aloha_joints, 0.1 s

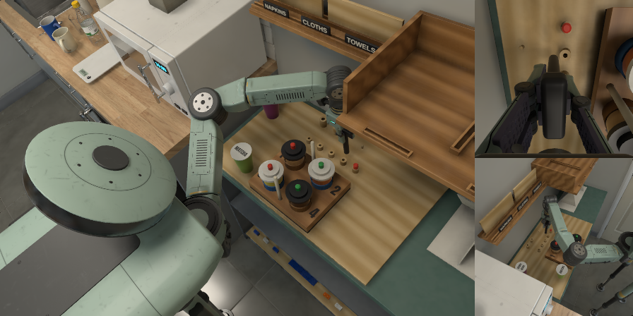R joints -49 111 84 97 73 89 -140, 758 -18 155, 11 0 -99, -99 -2 -11, 17. Torso joints 600. Base. Camera 153 -484 1128, 27 55 -79, 72 -66 -21
[-0.861, 1.931, 1.474, 1.690, 1.279, 1.547, -2.447, 0.14, 0.600, 0.000, 0.000, 0.000]

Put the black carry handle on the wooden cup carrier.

[-0.917, 1.938, 1.348, 1.744, 1.230, 1.651, -2.482, 0.06, 0.600, 0.000, 0.000, 0.000]
